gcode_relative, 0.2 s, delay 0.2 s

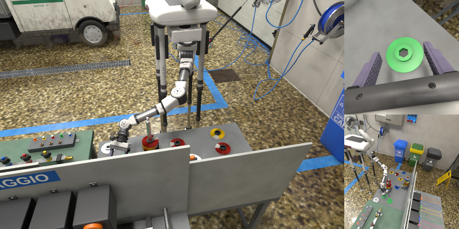R 785 -553 88, 69 -36 -62, -47 -88 -1, 72. Base. Camera 1588 -380 1079, -75 15 -65, 21 98 -2

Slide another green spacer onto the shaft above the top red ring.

G91 G1 X0.3 Y-0.3 Z-1.0 A-0.1 B-0.1 C0.1 S72.4
